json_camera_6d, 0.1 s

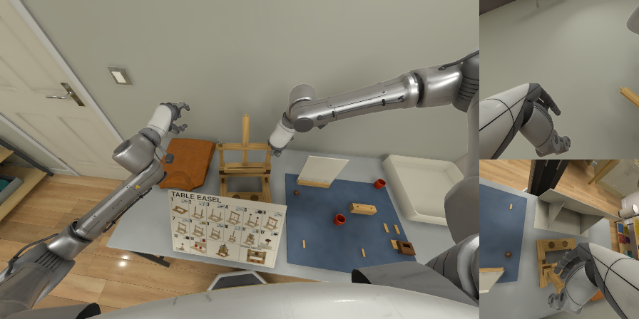R 175 -55 716, 24 11 97, -64 76 7, 39, tips 14 23 134, 25 79 135, 7 77 135, -11 44 72. L -194 -152 638, 30 -22 93, -20 94 28, 28, tips 14 -20 134, 16 -82 135, 7 -47 80, -11 -44 71. Base. Camera 825, 0 -62 -79
{"right": {"position": [0.175, -0.055, 0.716], "rotation": [0.728, 0.638, -0.251, -0.643, 0.763, 0.074], "gripper": 0.039, "thumb": [0.014, 0.023, 0.134], "index": [0.025, 0.079, 0.135], "middle": [0.007, 0.077, 0.135], "ring": [-0.011, 0.044, 0.072]}, "left": {"position": [-0.194, -0.152, 0.638], "rotation": [0.932, 0.274, -0.236, -0.203, 0.937, 0.284], "gripper": 0.028, "thumb": [0.014, -0.020, 0.134], "index": [0.016, -0.082, 0.135], "middle": [0.007, -0.047, 0.080], "ring": [-0.011, -0.044, 0.071]}, "base": [0.000, 0.000, 0.000]}

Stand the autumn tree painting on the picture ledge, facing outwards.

{"right": {"position": [0.220, -0.047, 0.722], "rotation": [0.783, 0.465, -0.413, -0.537, 0.840, -0.071], "gripper": 0.036, "thumb": [0.014, 0.023, 0.135], "index": [0.025, 0.077, 0.135], "middle": [0.007, 0.076, 0.135], "ring": [-0.011, 0.044, 0.071]}, "left": {"position": [-0.194, -0.152, 0.638], "rotation": [0.932, 0.275, -0.238, -0.204, 0.937, 0.284], "gripper": 0.028, "thumb": [0.013, -0.019, 0.134], "index": [0.016, -0.082, 0.135], "middle": [0.007, -0.047, 0.080], "ring": [-0.011, -0.044, 0.071]}, "base": [0.000, 0.000, 0.000]}
